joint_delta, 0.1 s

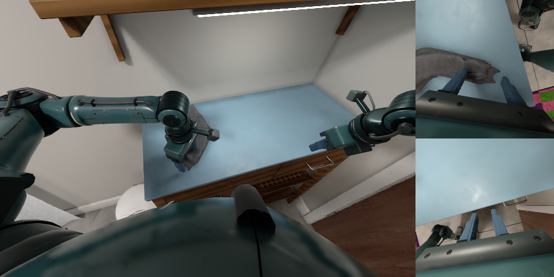R joints 112 65 -122 121 -101 56 -146, 451 -247 244, 35 16 -92, 42 -91 0, 30. L joints 71 45 -84 125 70 -90 -21, 367 137 189, 9 -2 -100, -98 17 -9, 76. Torso joints 332. Base. Head 12 50. Camera 105 16 613, 63 14 -76, 21 -98 0

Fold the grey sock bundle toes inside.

L482496487488475516495487 B500500500 E499500
